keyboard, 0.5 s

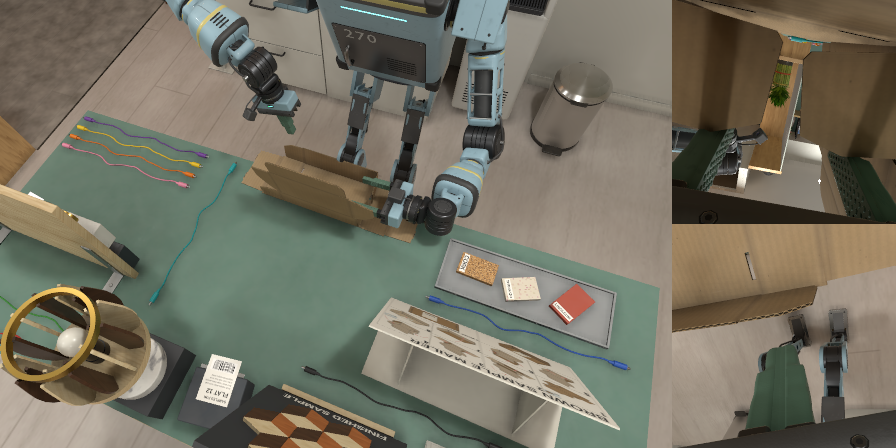R -179 949 802, 24 97 -10, -89 26 39, 0. L 10 976 607, -91 7 41, -41 -3 -91, 70. Base. Camera 1913, -5 88 47, 100 6 0

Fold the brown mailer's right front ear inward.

R> a1 f1 s2 L> w1
